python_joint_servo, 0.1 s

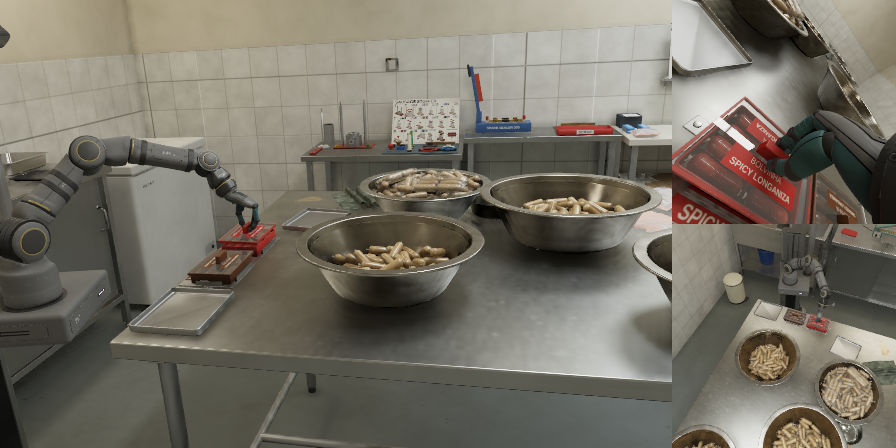R joints -58 45 -36 70 -6 48 58, 568 271 925, 0 1 -100, 95 -33 0, 7, tips 13 24 105, 19 43 106, 4 45 105. Torso joints 494. Base. Camera 815 -1339 1433, 0 95 -30, 100 -2 -6
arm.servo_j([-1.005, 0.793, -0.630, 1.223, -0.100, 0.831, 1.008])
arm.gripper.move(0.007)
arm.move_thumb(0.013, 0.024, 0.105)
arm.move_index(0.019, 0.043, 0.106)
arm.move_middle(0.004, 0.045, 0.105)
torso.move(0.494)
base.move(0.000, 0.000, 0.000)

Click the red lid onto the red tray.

arm.servo_j([-1.009, 0.816, -0.630, 1.241, -0.099, 0.798, 1.029])
arm.gripper.move(0.000)
arm.move_thumb(0.017, 0.041, 0.099)
arm.move_index(0.017, 0.032, 0.101)
arm.move_middle(0.004, 0.041, 0.103)
